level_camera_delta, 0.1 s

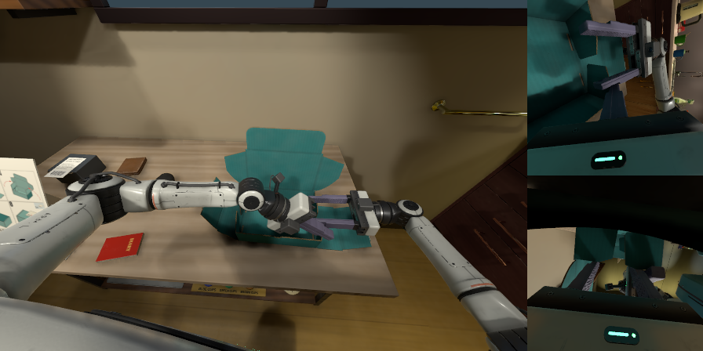R 151 458 309, -99 11 12, -13 -2 -99, 73. L 181 464 233, 81 58 -9, 57 -82 -8, 0. Base. Head 12 45. Camera 546, 0 71 71, 100 0 0

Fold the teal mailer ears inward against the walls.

R500513495500499499501 L498505498499500501500 B500500500 E500500
